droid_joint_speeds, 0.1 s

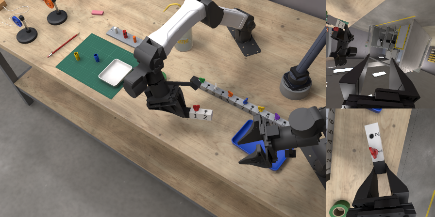R joints 28 49 50 80 66 58, 407 6 81, -18 36 -91, 51 83 23, 25. L joints 3 -56 151 15 74 -5, 316 241 165, 88 -33 -33, 35 94 -1, 56. Camera 572 644 1070, -9 -56 -82, -95 29 -10

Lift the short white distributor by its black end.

[-0.51, -1.32, 1.67, -0.91, -0.71, 0.67, 0.81, 1.47, -0.15, -0.28, 0.29, 0.84, -0.23, 0.32]
